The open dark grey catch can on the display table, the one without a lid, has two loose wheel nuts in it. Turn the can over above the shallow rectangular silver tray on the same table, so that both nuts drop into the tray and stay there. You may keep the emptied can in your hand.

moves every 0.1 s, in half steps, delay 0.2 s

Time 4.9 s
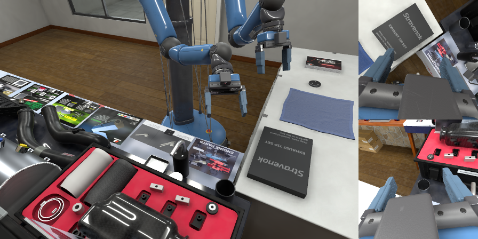C541 R528608374498542409400500502094e483604490 L577600421507587451405491470094e564603509

R500540500e498542502 L500540500e500542500
R500540500e500542502 L500538500e500540498
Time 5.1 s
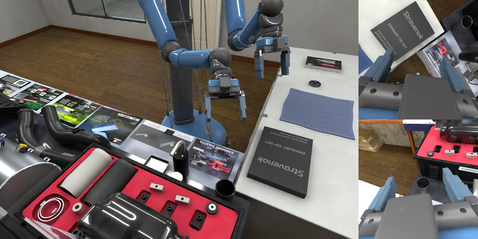C541 R528612374498542409400500502094e483608490 L577605421507587451405491470094e564607510

R500540500e500542502 L500540500e500542500
R500540500e498542502 L500542500e500542500
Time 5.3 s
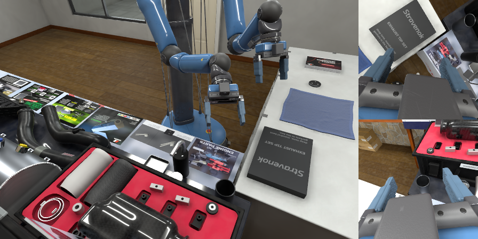C541 R528617374498542409400500502094e483613490 L577609421507587451405491470094e564612509

R500542502e498542502 L500542500e500542502
R500540502e498542502 L498540500e500540500
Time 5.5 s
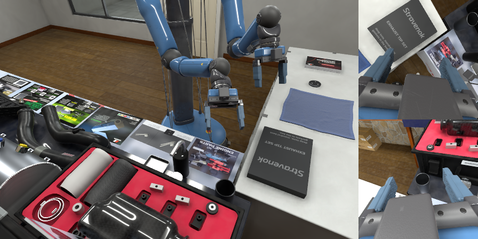C541 R529623374498542409400500502094e483618490 L577615421507587451405491470094e564616509

R500542500e498542502 L498542502e500542502
R500538500e500542500 L500538502e500542500
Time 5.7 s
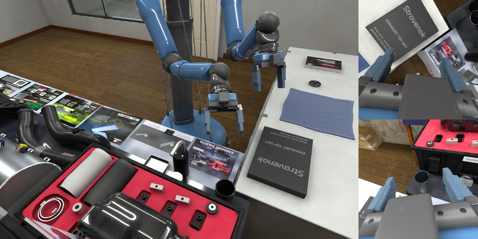C541 R529626374498542409400500502094e483622490 L577619421507587451405491470094e564621510

R500538500e500542500 L500538500e500540500
R500540500e498542500 L500540500e500540500
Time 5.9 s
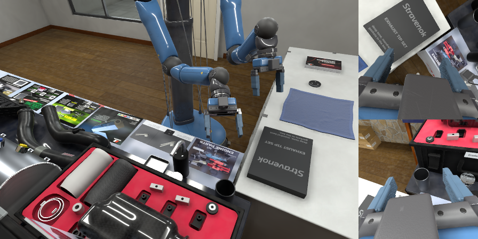C541 R529631374498542409400500502094e483627490 L577623421507587451405491470094e564626510

R500542500e498542502 L500542500e500542500
R498540500e498542500 L500540500e500542500
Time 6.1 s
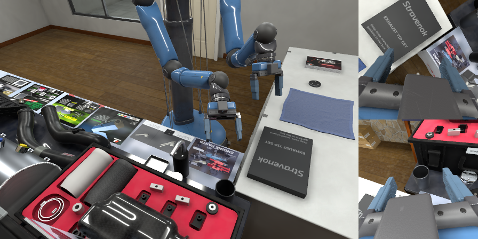C541 R529635374498542409400500502094e483631490 L577628421507587451405491470094e564630510

R500540500e498542502 L500540500e500542500
R500540500e500542502 L500540500e500542500
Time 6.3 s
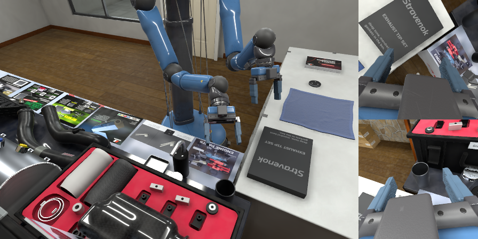C541 R529640374498542409400500502094e483636490 L577632421507587451405491470094e564635509

R500540500e500542502 L500540500e500542500
R500540500e500542502 L500540502e500542500
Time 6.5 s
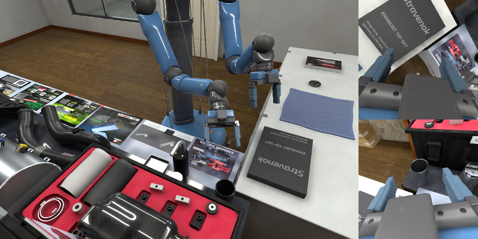C541 R528644374498542409400500502094e483641490 L577637421507587451405491470094e564639509

R500540500e498542502 L500540502e500542500
R500542502e498542502 L500542500e500542500
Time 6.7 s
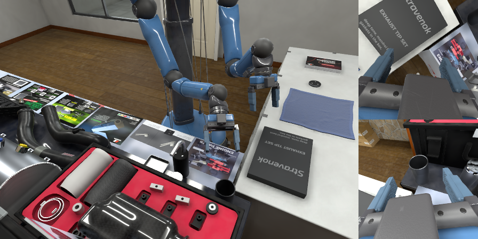C541 R528649374498542409400500502094e483645490 L577641421507587451405491470094e564644509

R500540502e500542502 L500538500e500540500
R500532500e500540500 L500532500e500538496
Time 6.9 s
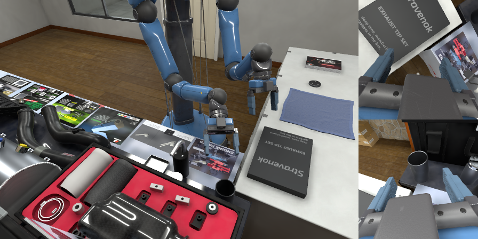C541 R528655374498542409400500502094e483650490 L577647421507587451405491470094e564649509

R500524500e502538498 L500526500e501534494
R500518500e500526500 L498520500e500524496
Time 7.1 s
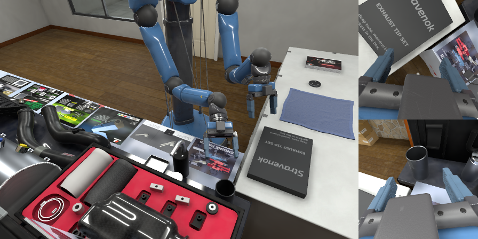C541 R528658374498542409400500502094e484654490 L577650421507587451405491470094e564653509

R500512500e500514500 L498512502e500514500
hold
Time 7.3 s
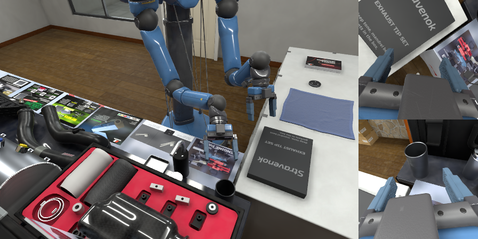C541 R528661374498542409400500502094e484657490 L577653421507587451405491470094e564656508

L500502502
hold
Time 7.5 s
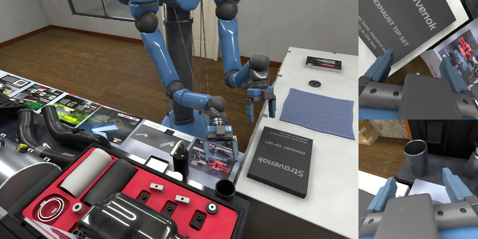C541 R529661374498542409400500502094e484658489 L577654421507587451405491470094e564656508

hold
R499508488
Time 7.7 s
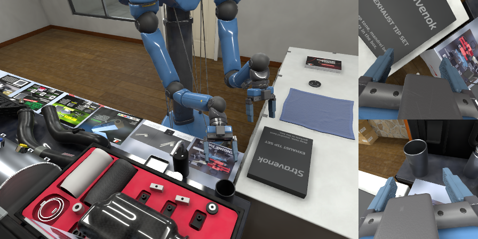C541 R529661374498542409400500502094e484658489 L577654421507587451405491470094e564656509

R497516470498498500500
R497526448
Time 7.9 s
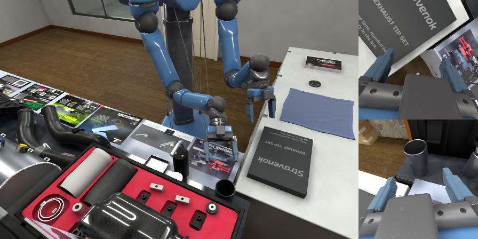C541 R529662373498542409400500502094e484658489 L577654421507587451405491470094e564656509

R498534430500498500500
R499536422500498500500
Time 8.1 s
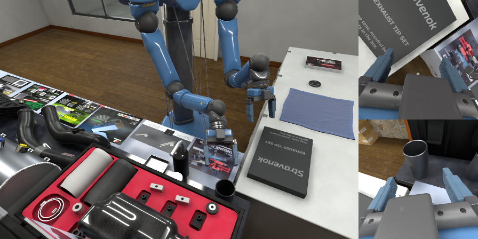C541 R528665368498541409400500502094e484656486 L577654421507587451405491470094e564656509

R499536424
R500530436 L500500500
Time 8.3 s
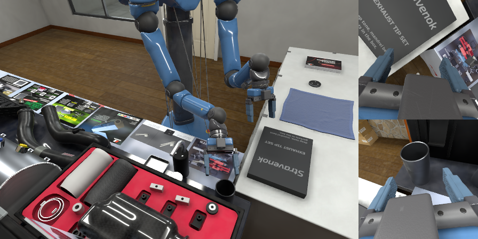C541 R528669359499541409400500501094e486651480 L577654421507587451405491470094e564656509

R499522450500498498460
R499514466500498498460
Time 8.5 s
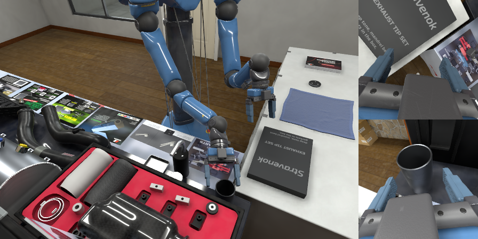C541 R528672351499541409400500501094e487645474 L577654421507587451405491470094e564656509

R500508480500500500460
hold
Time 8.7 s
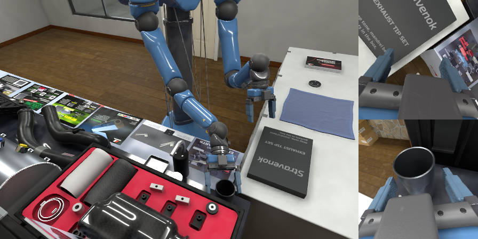C541 R528674347500540409400500500094e488640470 L577654421507587451405491470094e564656509

R500500498500500500460
R500500500500500500460
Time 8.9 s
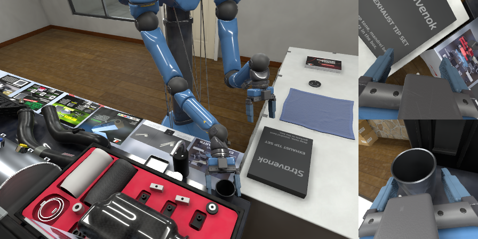C541 R528675346500541409400500501074e489639468 L577654421507587451405491470094e564656509

R498500500500500500490
R498500500500500500490
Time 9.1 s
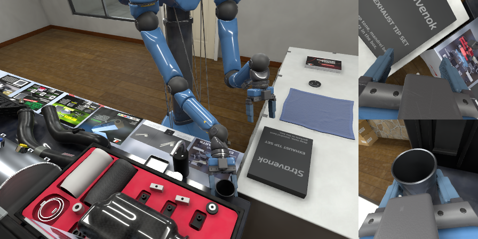C541 R528675346500541409400500500066e489638468 L577654421507587451405491470094e564656509

R498500500500500500490
hold
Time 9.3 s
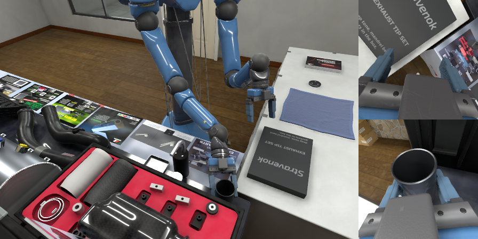C541 R528675346500540409400500500066e489639468 L577654421507587451405491470094e564656509

R500500500
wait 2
R500492504
R499480508
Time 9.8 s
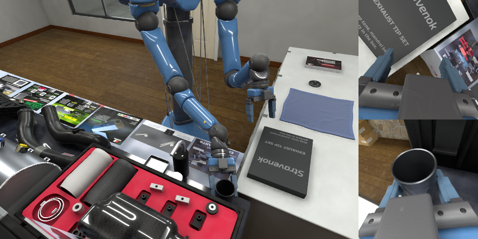C541 R528675346500540409400500500066e489638468 L577654421507587451405491471094e564656509

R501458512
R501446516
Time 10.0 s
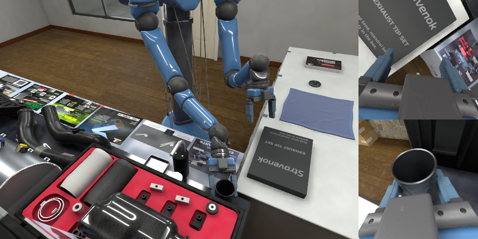C541 R528674347500541409400500500066e488640470 L577654421507587451405491471094e564656509

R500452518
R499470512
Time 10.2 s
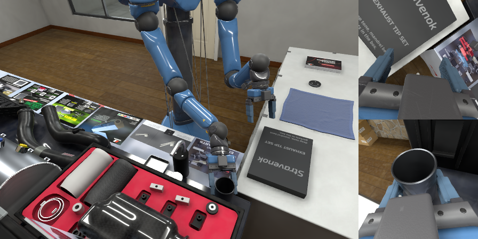C541 R528669348500541409400500500066e488642471 L577654421507587452405491470094e564656509

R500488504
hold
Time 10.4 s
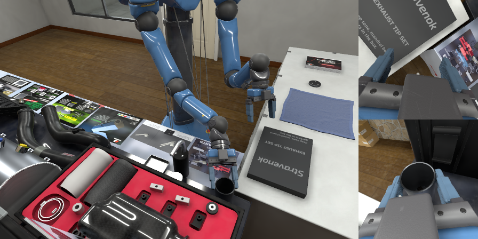C541 R528664350500541409400500500067e487644473 L577654421507587451405491470094e564656509

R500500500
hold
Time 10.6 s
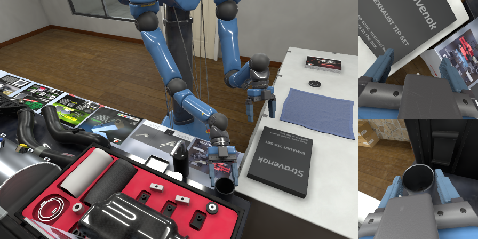C541 R528664350500541409400500500067e488644473 L577654421507587451405491470094e564656509

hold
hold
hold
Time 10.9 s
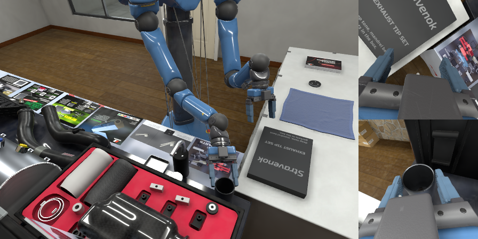C541 R528664350500541409400500500067e488644473 L577654421507587451405491470094e564656509

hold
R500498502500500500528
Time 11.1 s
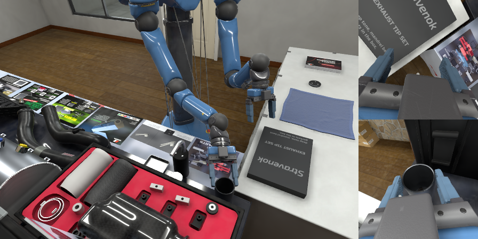C541 R528664350500541409400500500066e488644473 L577654421507587451405491470094e564656509

hold
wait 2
R500500500
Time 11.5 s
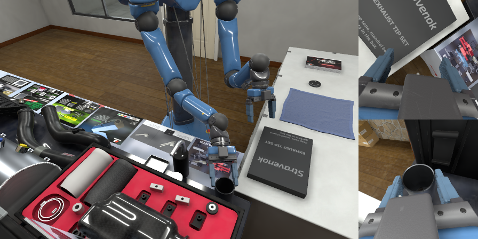C541 R528664350500541409400500500071e488644473 L577654421507587451405491470094e564656509

hold
R500504498
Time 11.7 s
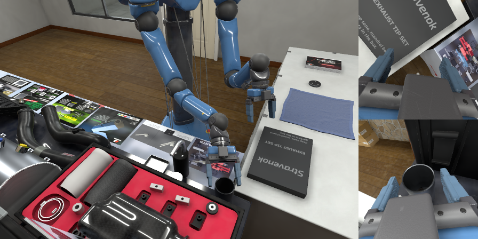C541 R528663350500541409400500500094e488644473 L577654421507587451405491471094e564656509

R500514498
R500528496
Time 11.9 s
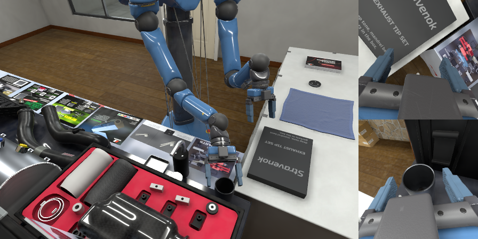C541 R528664350500541409400500500094e488644472 L577654421507587451405491470094e564656509

R499544494
R499544494
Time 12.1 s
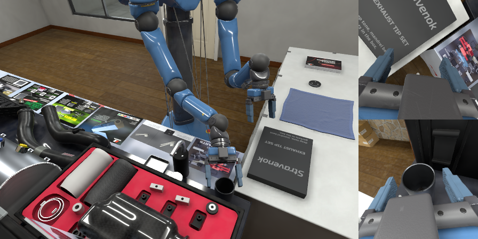C541 R528666350500541409400500500094e488643472 L577654421507587451405491470094e564656509

R500532496
R500518498
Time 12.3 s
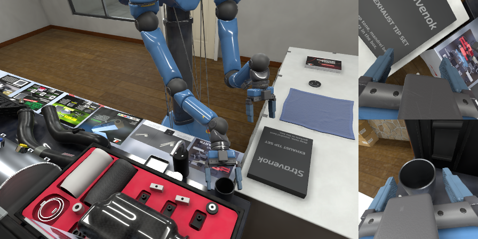C541 R528671349500541409400500500094e488642471 L577654421507587451405491470094e564656509

hold
hold
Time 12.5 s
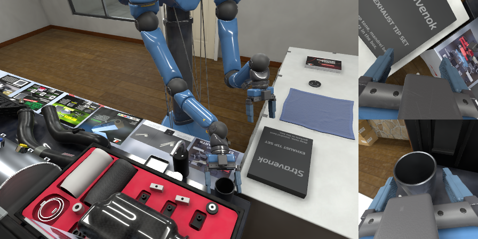C541 R528674349500541409400500500094e488642471 L577654421507587451405491470094e564656509

R500498500500500500460
R500500500500500500460
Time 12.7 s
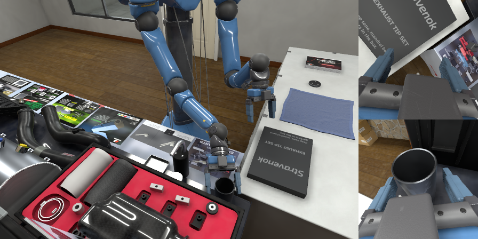C541 R528674348500541409400500500094e488642471 L577654421507587451405491470094e564656509

R500500500500500500460
hold
R500498500500500500460
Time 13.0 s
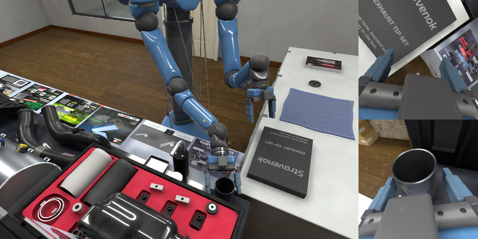C541 R528675348500541409400500500091e488641471 L577654421507587451405491470094e564656509

R500498500500500500460
R500498500500500500490
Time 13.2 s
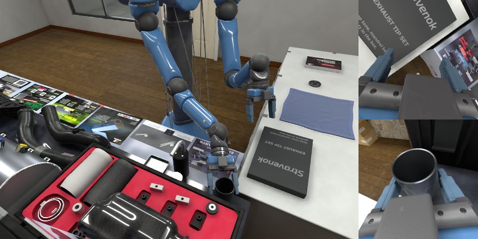C541 R528675348500541409400500500066e488641471 L577654421507587451405491470094e564656509

R500498500500500500490
R500498500500500500490
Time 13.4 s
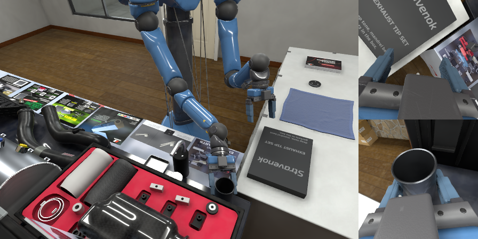C541 R528675348500541409400500500066e488641471 L577654421507587451405491470094e564656509

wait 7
R500496500
hold
hold
R498488504
R499476508
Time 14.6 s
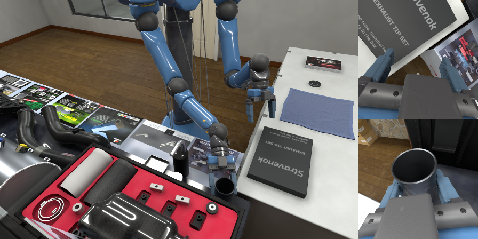C541 R528675348500541409400500500066e488641471 L577654421507587451405491470094e564656509

R499460514
R500448520
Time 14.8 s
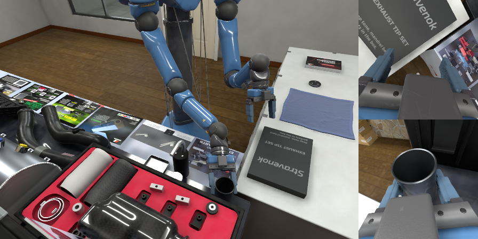C541 R528672349499541409400500500066e488642471 L577654421507587451405491470094e564656509

R500454518
R501466512
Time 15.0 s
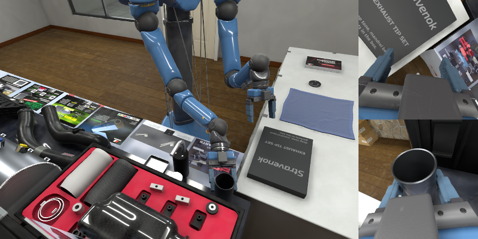C541 R528667351500541409400500500066e487645473 L577654421507587451405491470094e564656509

hold
R500492502
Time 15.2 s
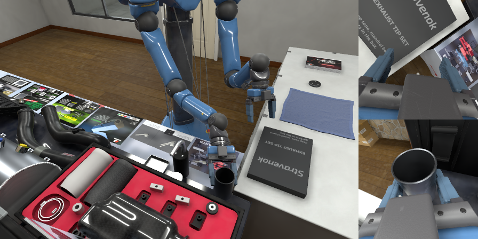C541 R528663352500541409400500500066e487646474 L577654421507587451405491470094e564656509

R500496500
hold
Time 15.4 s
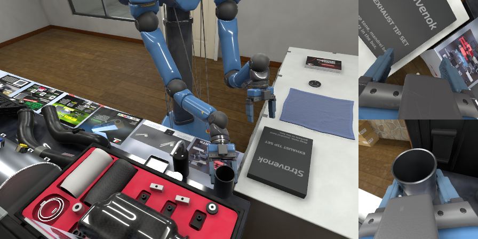C541 R528663352500541409400500500066e487646474 L577654421507587451405491470094e564656509

R500496502
R499492508
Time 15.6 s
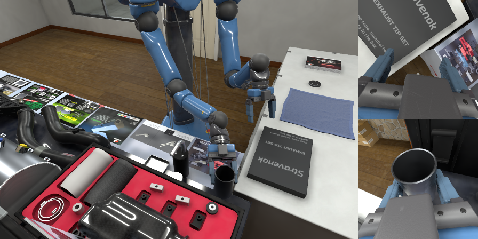C541 R528663352500541409400500500066e487646474 L577654421507587451405491470094e564656509

R496488520
R496486545498504498500
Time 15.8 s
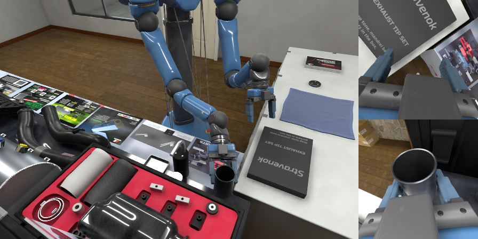C541 R528663353500541409400500500066e487646475 L577654421507587451405491470094e564656509

R494486569498510498500
R488488591498518500500
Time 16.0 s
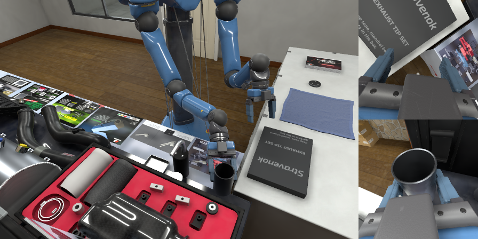C541 R527661357499541409400500501066e486649478 L577654421507587452405491470094e564656509

R481490604498526502500
R472494609499528506500
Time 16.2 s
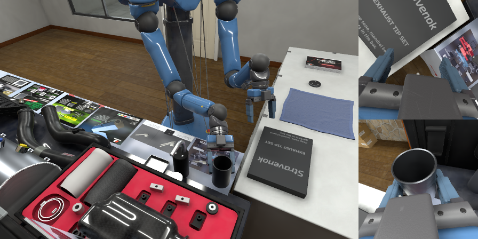C541 R526660367493540409400500507066e486654484 L577654421507587451405491470094e564656509

R462496606501528510500
R449498601504526520500
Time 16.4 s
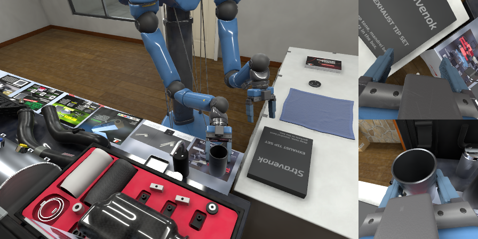C541 R524660379483540410402498518066e485658491 L577654421507587451405491470094e564656509

R438496594507524528500
R427498581511520529500
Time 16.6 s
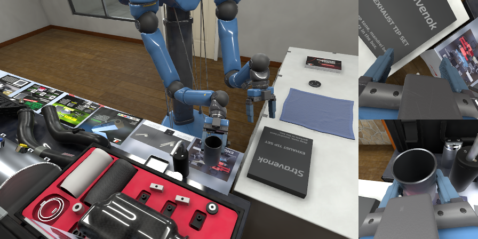C541 R517660392469540413405489529066e484662497 L577654421507587451405491471094e564656509

R420498568513518531500
R413498554515518533500
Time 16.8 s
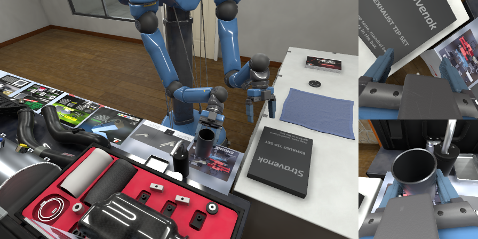C541 R511659399462540417408480533066e481664502 L577654421507587451405491471094e564656509

R407498541519518530500
R400498527521516530500
